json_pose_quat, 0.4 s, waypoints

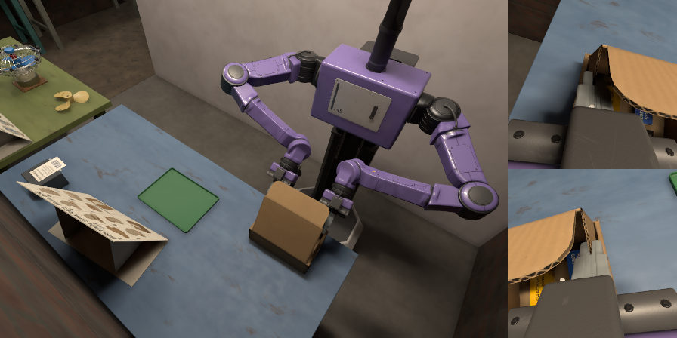R 517 -101 160, 79 -2 -61, -6 -100 -3, 2. L 514 106 166, 79 4 -61, 8 -100 3, 2. Base. Camera 1029 174 1017, -53 -36 -77, -58 82 2
{"right": {"position": [0.517, -0.101, 0.160], "rotation": [0.003, -0.896, 0.033, -0.444], "gripper": 0.002}, "left": {"position": [0.514, 0.106, 0.166], "rotation": [0.002, -0.895, -0.042, -0.443], "gripper": 0.002}, "base": [0.000, 0.000, 0.000]}

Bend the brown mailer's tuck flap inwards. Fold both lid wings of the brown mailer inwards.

{"right": {"position": [0.498, -0.102, 0.133], "rotation": [0.009, -0.833, 0.023, -0.553], "gripper": 0.000}, "left": {"position": [0.493, 0.107, 0.137], "rotation": [-0.002, -0.833, -0.028, -0.553], "gripper": 0.024}}
